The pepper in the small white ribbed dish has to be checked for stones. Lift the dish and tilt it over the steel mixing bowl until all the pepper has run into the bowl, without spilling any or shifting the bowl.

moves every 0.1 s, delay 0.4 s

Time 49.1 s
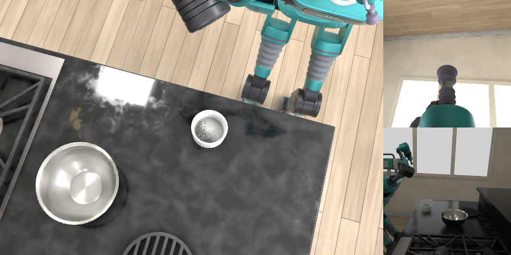C574 R583670349545582466529523593040e506678363

hold
R499502499501499501500
R497504499501498503500
R494509497503495506500
R491515495505492509500
R488518492506491512500
R487520492506490514500e498503499
R486521492506489514500e497499503
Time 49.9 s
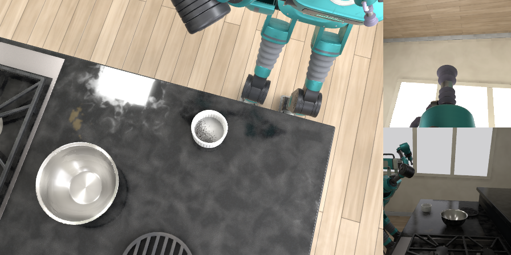C574 R582672348542585469525522594040e506679363

R485521493507489514500e497498504
R486522492507489514500e499500501
R487521492506489514500e500498501
R486521492507489514500e501498501
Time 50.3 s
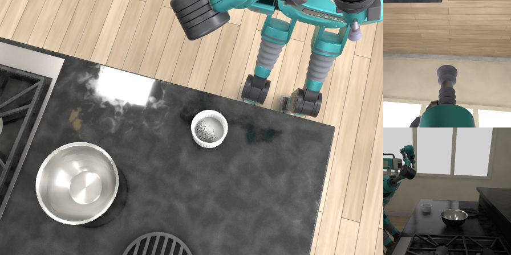C574 R576681345528594483506516599040e505681361

R486521492507489514500e502497501
R486521492506489514500e503498500
R486521493506489514500e504496500
R486522493507489514500e504496500
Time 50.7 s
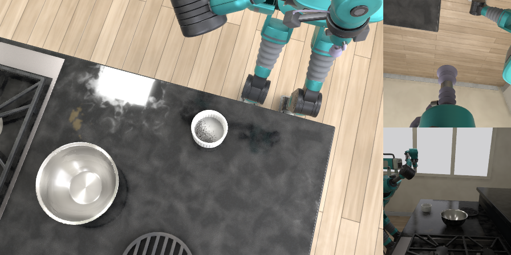C574 R570690342509600497487504599040e505680362

R486521492507489514500e506493502
R486521492506489514500e507491503
R486521494506489514500e508490503
R486522494506489514500e509491501
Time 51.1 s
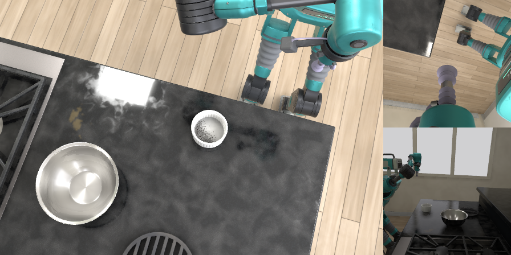C574 R564700338488599508471489595040e507679362

R487522493506489514500e510493499
R487522493507489514500e511495498
R486522494507489514500e511497496
R486521494506489514500e510499495
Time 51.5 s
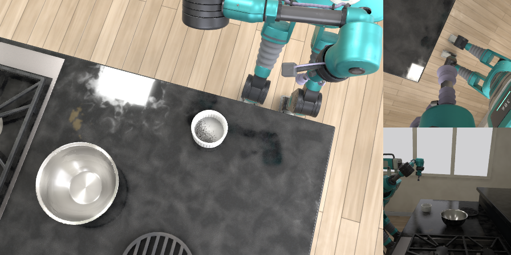C574 R557709335465593514459472587040e510675363

R487521494506489514500e511500494
R487522494506489514500e511502493
R486522494506489514500e510503492
R486522495507489514500e510504491
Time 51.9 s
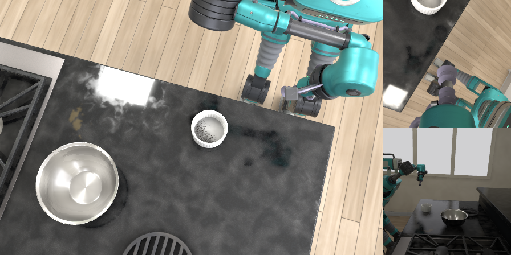C574 R551719332444581515454454575040e515673361

R487522495507489514500e514501493
R487523495506489513500e520497495
R487522495506488513500e521497495
R486521495507488514500e516505491
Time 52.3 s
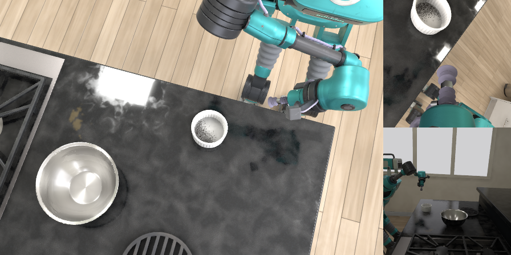C574 R544730329423563512455434560040e519675358

R486522495507489514500e511513487
R487522496506489513500e512512488
R488520497505490512500e518507491
R491515498504492510500e516505493
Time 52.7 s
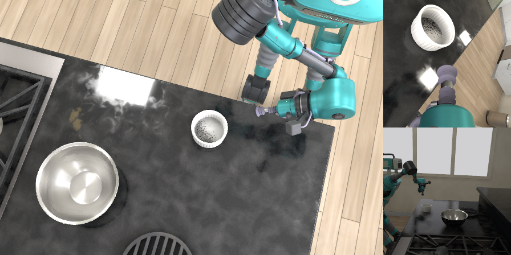C574 R539739327412547504460421546040e527675354

R494510498503495506500e509505495
R496506499502497503500
hold
hold
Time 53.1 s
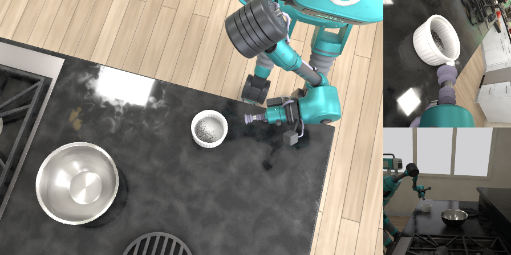C574 R534747326405530494470411534040e534679350

R500500500500500500460
R497503499500500501500
R492506498499500504500
R485511496499501507500
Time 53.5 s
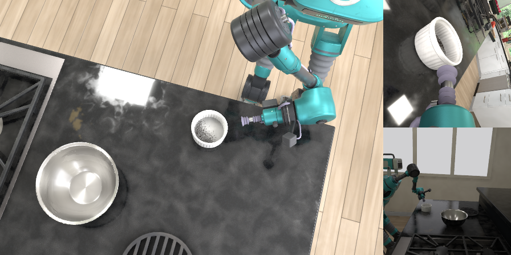C574 R533749326404527492471410532040e535680349

R481514495499500508500
R483513496500500506500
R487510498500500503500
R490507499
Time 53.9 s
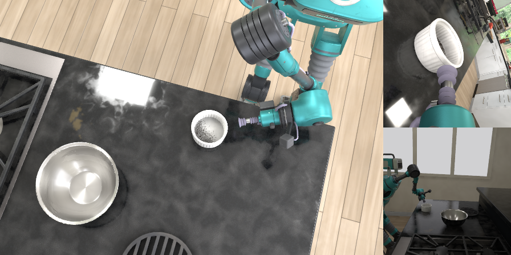C574 R528752325402520492479408533000e535683347

R492505500
hold
R499501500
hold
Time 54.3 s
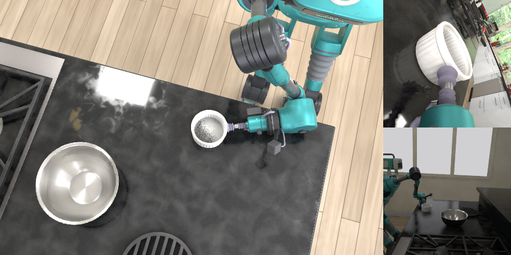C574 R522756324402516492483407533000e534687345

hold
hold
R499495499
R498487499500500498500
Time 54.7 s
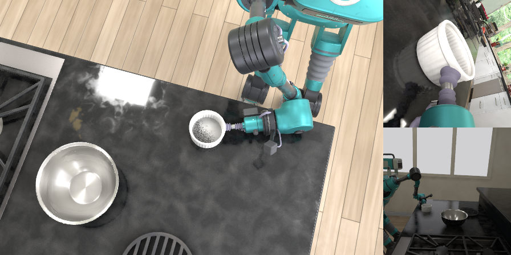C574 R522757324401515492483407533000e533688345

R496474498498500497500
R493464497497500497500
R487458494497500497500
R480456491495500496500e480469531
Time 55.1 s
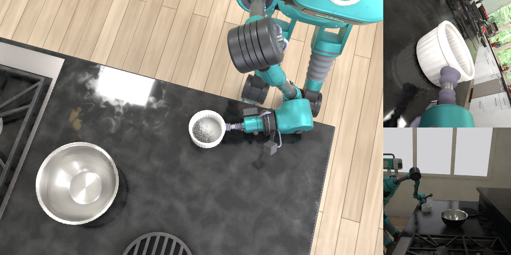C574 R521753323402517492481408533000e532685347

R473460488493499495500e468479531
R467466485492498495500e457493528
R461474482491498495500e450507524
R458482481490497495500e447519521
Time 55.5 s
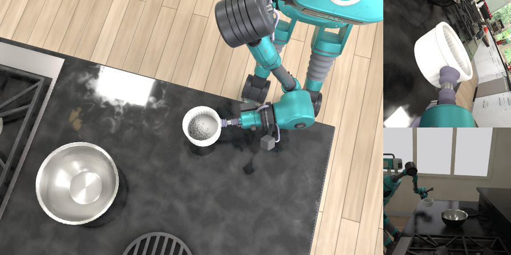C574 R514735320403523490475411539000e525672358

R455490480489497496500e449529518
R454496480489497497500e454535516
R454499479489497496500e461536515
R453500479489497496500e467537514
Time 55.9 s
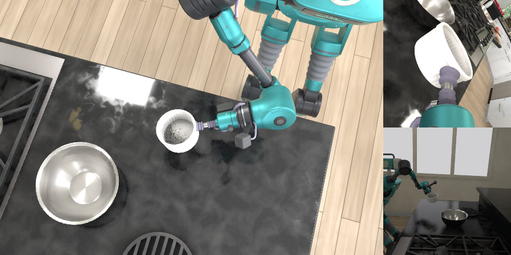C574 R497724312406529484467420550000e503674369

R453501479489497497500e472537513
R454501479489496497500e478535511
R455501479489496496500e483533509
R455501479489497496500e488529506
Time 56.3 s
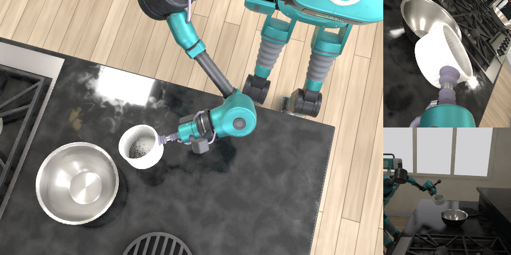C574 R476724304408531476461432561000e486690376

R458500481490497497500e493521503
R464500483491497497500e497512500
R475500487493498498500e499506499
R485500491495498499500
